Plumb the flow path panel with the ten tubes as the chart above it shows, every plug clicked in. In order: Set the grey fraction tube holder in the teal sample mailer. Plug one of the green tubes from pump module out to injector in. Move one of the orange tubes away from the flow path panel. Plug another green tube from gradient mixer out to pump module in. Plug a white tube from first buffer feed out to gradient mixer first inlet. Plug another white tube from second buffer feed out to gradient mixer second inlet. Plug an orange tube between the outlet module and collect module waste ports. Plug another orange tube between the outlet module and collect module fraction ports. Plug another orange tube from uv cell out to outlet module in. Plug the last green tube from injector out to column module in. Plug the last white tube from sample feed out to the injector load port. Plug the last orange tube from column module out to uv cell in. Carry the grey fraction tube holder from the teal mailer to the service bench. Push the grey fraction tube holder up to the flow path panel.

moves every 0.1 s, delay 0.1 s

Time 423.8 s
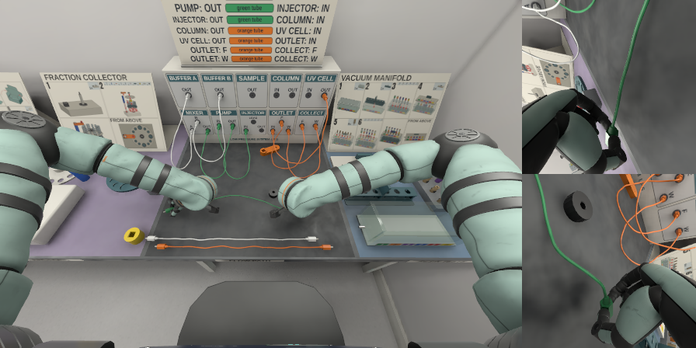C552 R537627315539590483513513598004t515527590i515549592m506538553e586555302 L426628313439570463539486409004t514474590i515451591m505463555e405545300 E500546

R498481502501493499500 L511482503499509501500t501492497i501507498
R497473504501490498500t501516491i503485491 L516474504498513501500i501507497m500499499e504488501
R497466505501486497500 L518469505498516502500m500500499
R495461506502485497500 L519466506498517502500
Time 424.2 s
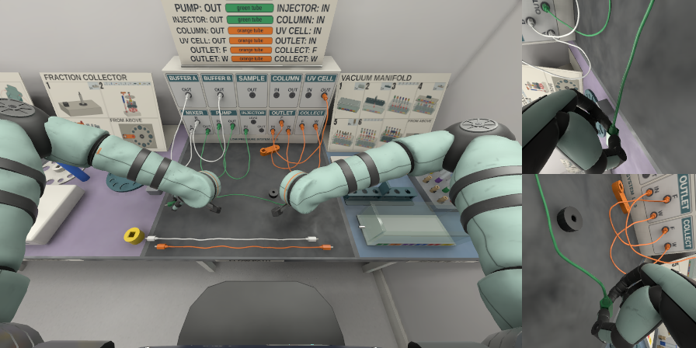C552 R536617317544589491498511599004t515527590i516548592m506538553e587548301 L432618316431568474522485404004t515473590i515452592m505462553e407539301 E500546

R495460506502484497500 L520465506497518502500
R495460506502484496500e510484495 L521465506497518502500
R496461506502484496500 L520466506497518502500
R496463506502484496500 L520467507497518502500e499491497
